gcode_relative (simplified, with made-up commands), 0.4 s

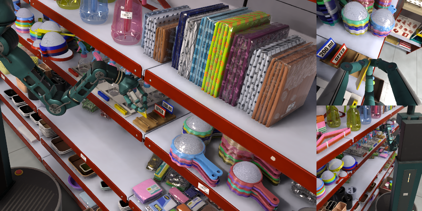R 664 86 458, 70 -22 -68, -50 -83 -24, 3, tips 0 -11 153, 8 5 152, -8 4 152. Base. Camera 940 -1126 1315, -14 82 -56, 96 25 12

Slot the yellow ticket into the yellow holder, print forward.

G91 G1 X-72.9 Y24.1 Z-5.2 A3.1 B7.7 C0.4 S0.0
